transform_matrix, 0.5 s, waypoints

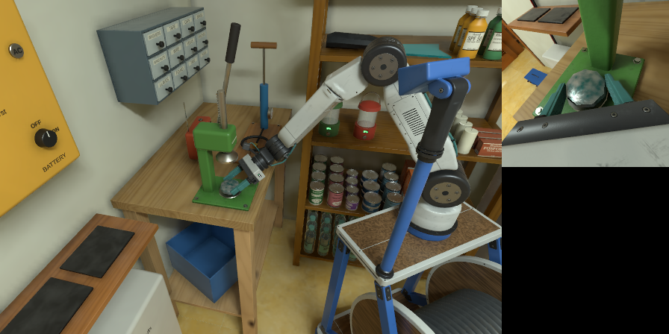R 583 566 938, -1 87 -50, 100 1 0, 71. Camera -244 787 1617, 77 -28 -58, -36 -93 -3
matrix: 0.000 1.000 -0.006 0.583 0.497 0.006 0.868 0.566 0.868 -0.003 -0.497 0.938; gripper: 0.071

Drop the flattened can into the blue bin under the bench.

matrix: 0.008 1.000 -0.029 0.565 0.457 0.022 0.889 0.535 0.889 -0.021 -0.457 0.960; gripper: 0.069
